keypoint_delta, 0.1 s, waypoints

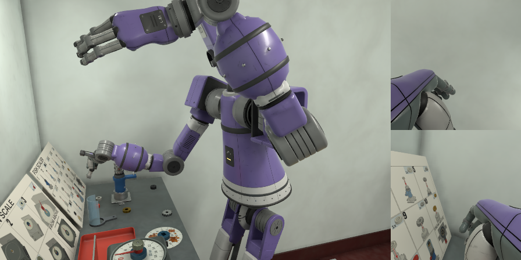R -505 500 1243, -43 90 10, -30 -25 92, 32, tips 15 14 108, 16 80 109, 6 43 74, -10 40 66. L -166 -28 577, -69 40 60, 64 -3 77, 96, tips 15 12 123, 21 -106 124, 4 -106 125, -13 -107 122. Base. Camera 648, 0 24 97, 100 1 0

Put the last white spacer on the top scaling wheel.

R492516504511504492515507504t499501499i500500500m500500500r500500500 L500500500500500501500500501 B499500500
